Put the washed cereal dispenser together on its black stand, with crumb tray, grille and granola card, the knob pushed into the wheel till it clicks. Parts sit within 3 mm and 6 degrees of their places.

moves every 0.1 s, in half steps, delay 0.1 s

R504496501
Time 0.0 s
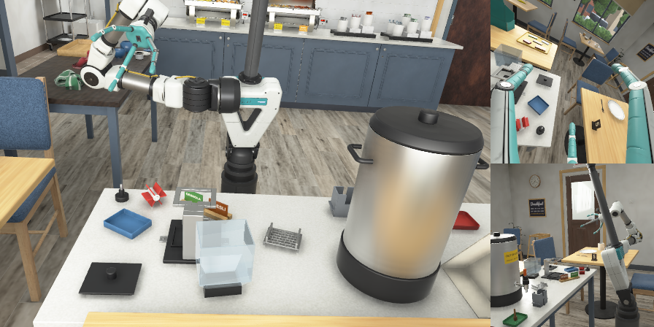C527 R419571525483541410402500518175t500404700i583548700m417548700e372601618

B500505500
B500517500
B501533500
B501548500
R524488504 B501556500
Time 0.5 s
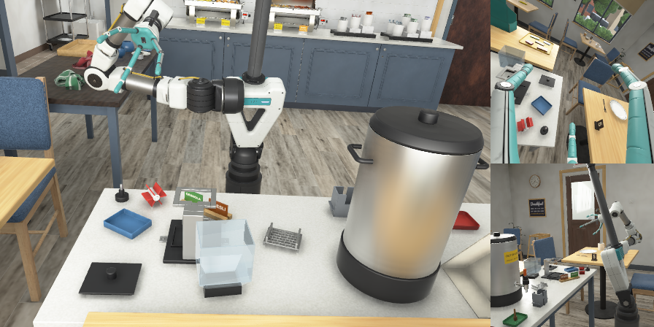C527 R425572526484541410402501518175t500404700i583548700m417548700e378600618

R521486505 B501557500
R511488504e502512524 B502550500
R500492500e502510524 B501538500
R489496501 B501521500
R483500500
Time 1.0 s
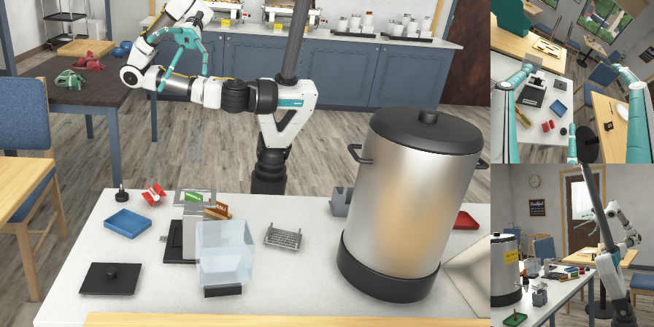C527 R456570529483541410402499518175t500404700i583548700m417548700e405599622

R481506500e499510497
R485506499e497508490
hold
hold
hold
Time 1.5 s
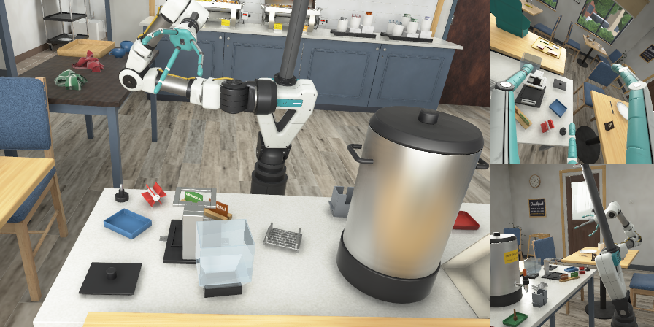C527 R451571529484541410402501518175t500404700i583548700m417548700e406602623

hold
hold
R503496503
hold
hold
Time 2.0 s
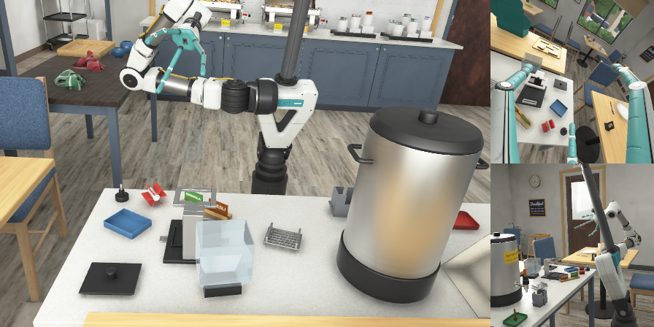C527 R453571529484541410402500518175t500404700i583548700m417548700e406601622

hold
R494512492507504498500t500502500i498499500m502499500
R482530479516508497500t500508500i493496500m507496500
R468560464523512495500t500512500i490494500m510494500
R461582455527516495500t500511500i490495500m510495500
R454604448530516493500t500511500i491495500m509495500
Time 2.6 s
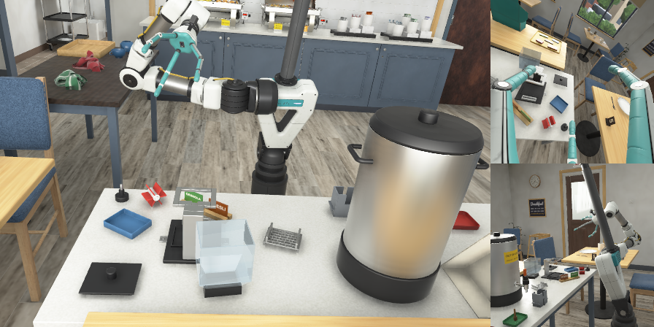C527 R450577526481547414402501522162t500413700i576544700m424544700e406600622

R453618446530516493500t500511500i491495500m509495500
R453626446528516493500t500511500i491494500m509494500
R454630450524514491500t500511500i491494500m509494500e505502523
R456632451522512493500t500511500i490494500m509494500e503504516
R456634451522512493500t500511500i490495500m510495500
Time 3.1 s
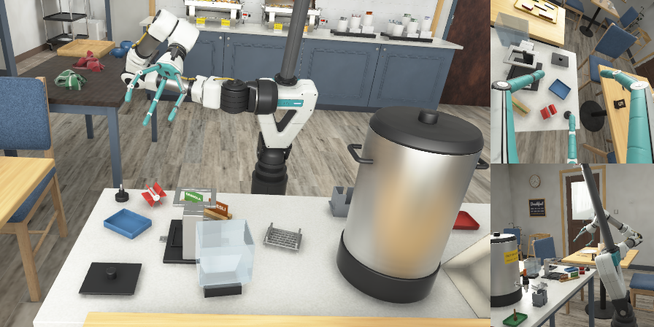C527 R439604515475566429406500533126t500431700i561535700m440535700e407600625

R458634451520512492500t500511500i490495500m510495500
R459636452520512492500t500511500i490494500m510495500
R457634453520512492500t500511500i490494500m510494500
R457634453520512492500t500512500i490494500m510494500e493502459
R459628454518510491500t500512500i490494500m510494500e493508453
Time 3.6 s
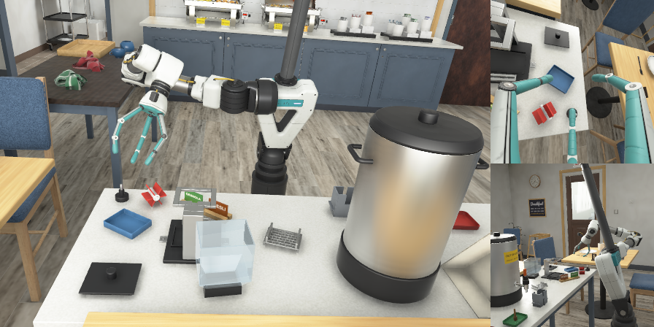C527 R429635505474578443409500542089t500450700i544525700m455526700e406599623

R464618458515510493500t500512500i490494500m510494500e494510451
R471594467513508494500t500512500i489494500m511494500e494510458
R479570476510506497500t500513500i489494500m511494500
R487538487t500513500i489494500m511494500
Rt500513500i489494500m511493500
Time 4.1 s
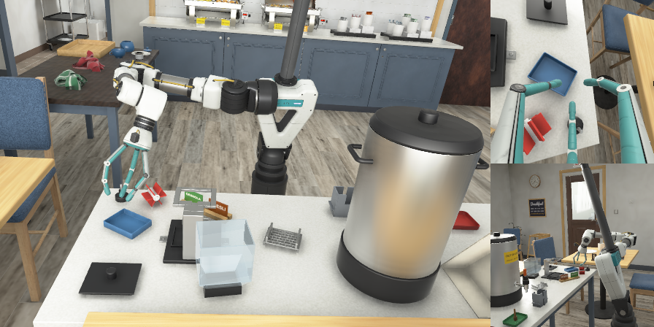C527 R421660497475585454412500548049t500471700i527516700m472516700e405600613

Rt500506500i489494500m511493500
Rt500506500i495497500m505497500
Rt500502499
Rt500509497i491495496m509495496
Rt500501500i498498500m503498500
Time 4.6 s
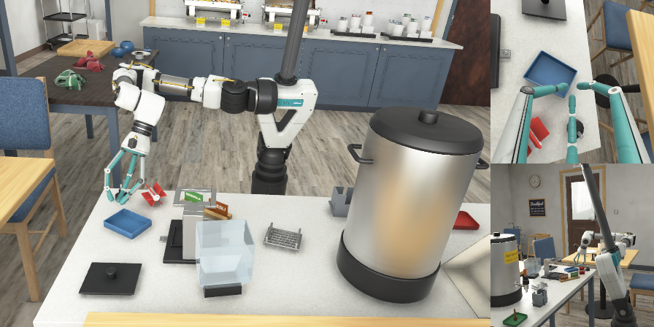C527 R420662496475586455412500548021t500485700i515509700m485509700e405601612

R503496503t500505499i493496498m507496498
R505494504t500510497i487492495m513493495
Rt500497501i502501501m498502501
R503494503m493504503
Rt500493502
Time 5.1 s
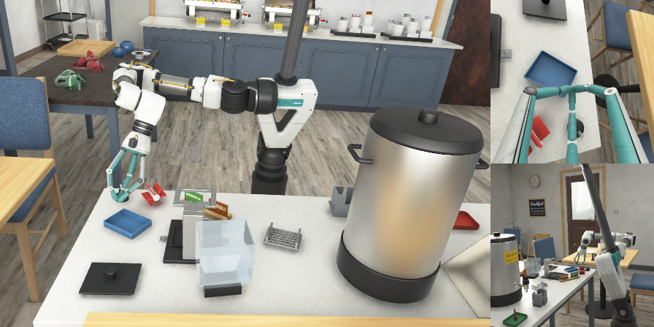C527 R420662496475586455412500548001t500492697i506503697m494503697e405601612

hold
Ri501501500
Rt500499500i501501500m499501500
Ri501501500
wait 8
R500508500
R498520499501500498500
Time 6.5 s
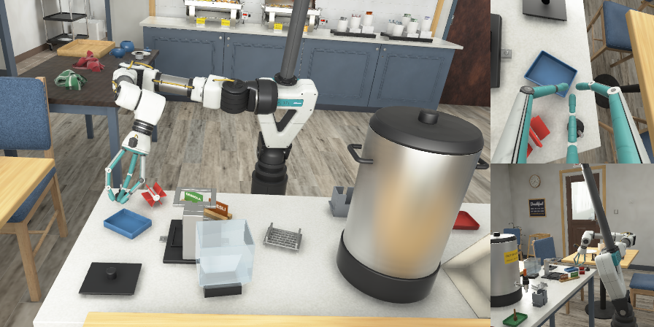C527 R420661496475586455412500548018t500484699i513508700m487508700e405600612

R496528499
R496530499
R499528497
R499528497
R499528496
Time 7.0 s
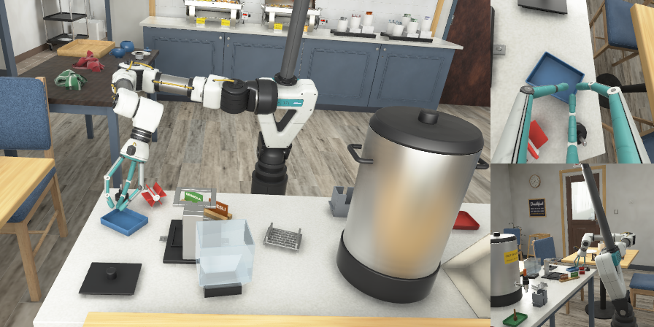C527 R419668496475586455412500548018t500484699i513508700m487508700e405600612

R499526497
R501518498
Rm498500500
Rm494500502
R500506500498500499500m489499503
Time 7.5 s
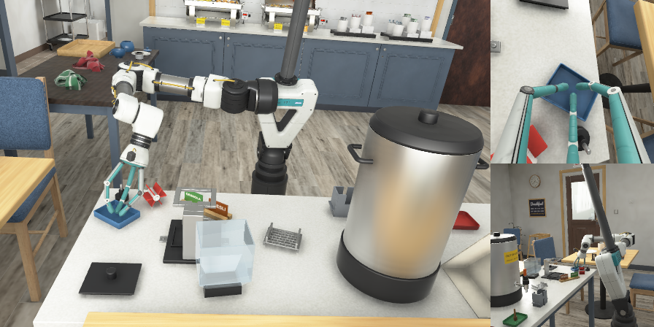C527 R419671495475586456412500548016t500484699i513508700m491508698e405600610

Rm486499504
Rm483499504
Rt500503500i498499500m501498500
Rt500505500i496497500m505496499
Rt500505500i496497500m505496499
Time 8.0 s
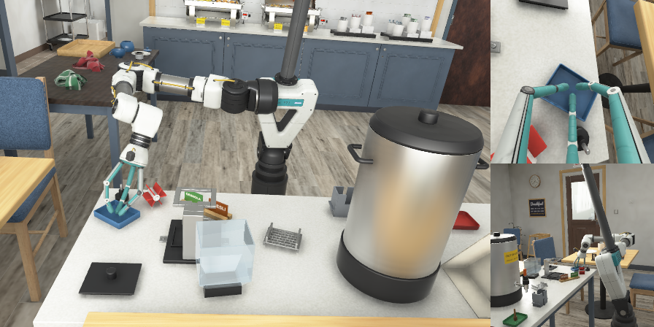C527 R419671495476586456412500548014t500486699i512507700m490507700e405600610

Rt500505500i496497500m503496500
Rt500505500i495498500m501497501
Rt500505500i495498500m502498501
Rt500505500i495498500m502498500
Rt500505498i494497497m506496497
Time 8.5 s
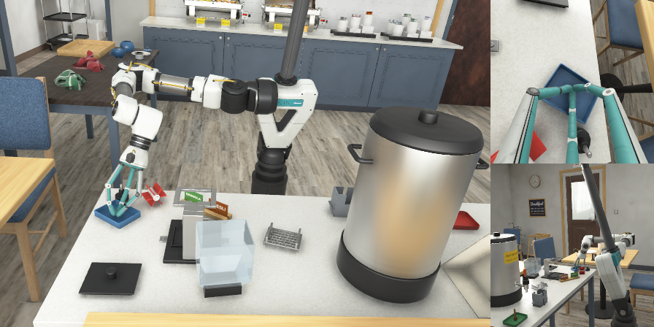C527 R419673495476586455412500548000t500494700i506504700m495503700e405600611

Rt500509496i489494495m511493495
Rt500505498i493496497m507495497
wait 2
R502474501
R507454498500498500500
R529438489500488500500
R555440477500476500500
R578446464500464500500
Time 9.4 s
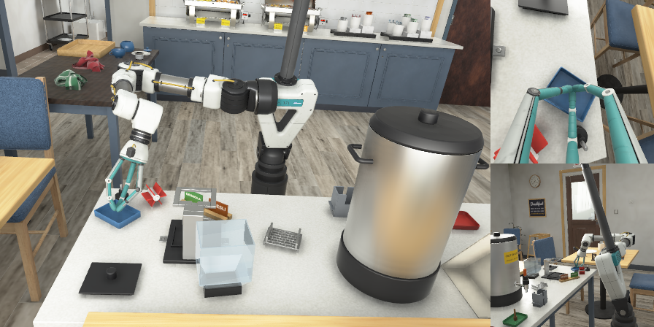C527 R420667494476586454412501547000t500494700i505503700m496503700e405600611

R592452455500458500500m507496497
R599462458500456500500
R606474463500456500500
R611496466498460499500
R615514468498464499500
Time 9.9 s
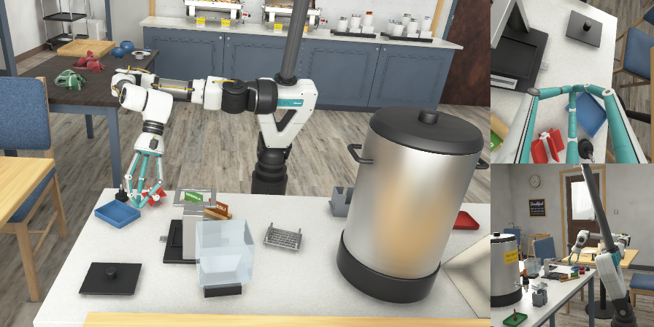C527 R440658485491586450402500519000t500494700i505503700m496503700e405603600

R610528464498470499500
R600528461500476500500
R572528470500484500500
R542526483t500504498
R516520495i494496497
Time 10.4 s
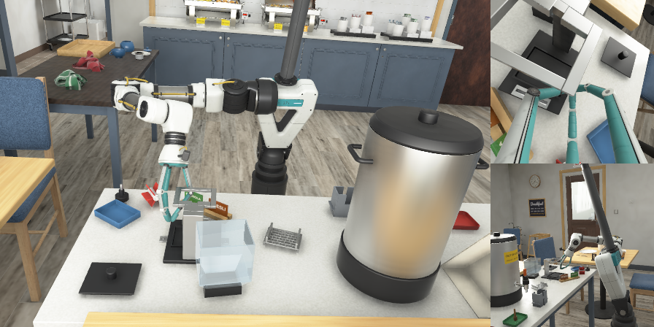C527 R463663477502586449400500497000t500494700i505503700m496503700e407609584

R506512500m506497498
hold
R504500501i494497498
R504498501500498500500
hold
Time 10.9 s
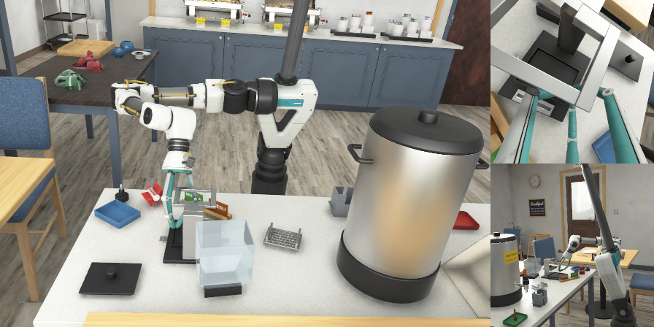C527 R465666475503586449400501496000t500494699i506503699m496503700e407610582

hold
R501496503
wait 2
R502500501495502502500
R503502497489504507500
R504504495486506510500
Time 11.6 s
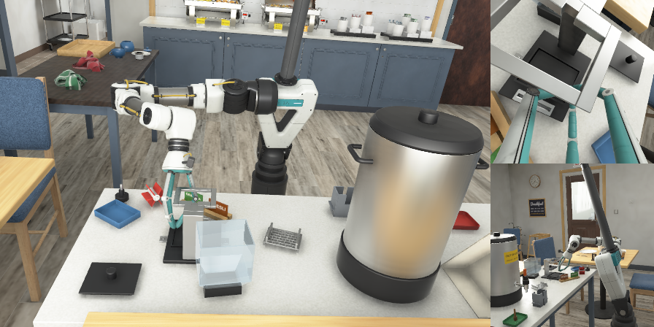C527 R465666475503585448400500495000t500494699i506503700m496503700e407610582

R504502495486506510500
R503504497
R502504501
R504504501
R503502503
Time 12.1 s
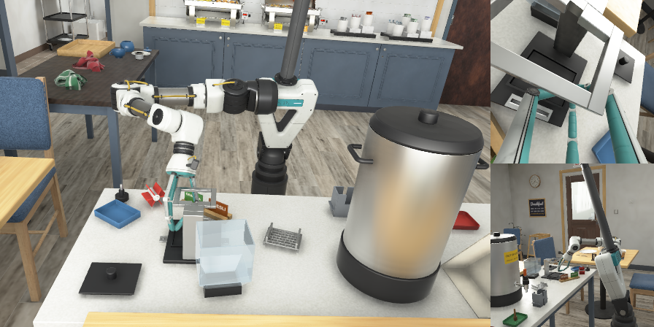C527 R465667474496581442400495499000t500494699i506503700m496503700e407611582

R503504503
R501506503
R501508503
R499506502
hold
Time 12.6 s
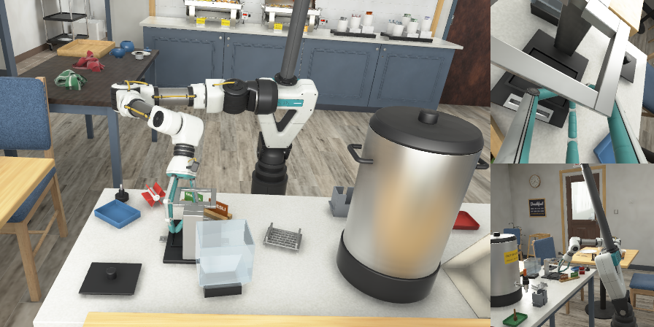C527 R465669474496581442400495499000t500494699i506503700m496503700e407611582

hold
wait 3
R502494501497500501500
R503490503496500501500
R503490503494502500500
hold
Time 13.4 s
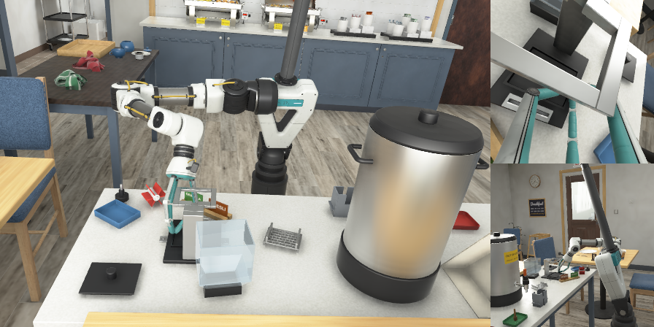C527 R465669474496581441400494499000t500494699i506503700m496503700e407611582

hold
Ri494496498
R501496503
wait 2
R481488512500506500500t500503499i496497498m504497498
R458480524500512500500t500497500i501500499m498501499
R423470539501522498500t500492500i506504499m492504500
